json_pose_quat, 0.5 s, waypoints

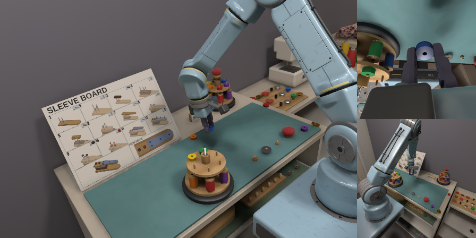R 488 83 118, -16 -6 -98, 37 -93 0, 23. Camera -135 595 645, 72 -47 -51, -60 -79 -12
{"arm": {"position": [0.488, 0.083, 0.118], "rotation": [0.015, 0.978, 0.187, -0.085], "gripper": 0.023}}

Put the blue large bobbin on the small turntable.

{"arm": {"position": [0.388, 0.145, 0.149], "rotation": [-0.005, 0.952, 0.305, 0.000], "gripper": 0.000}}
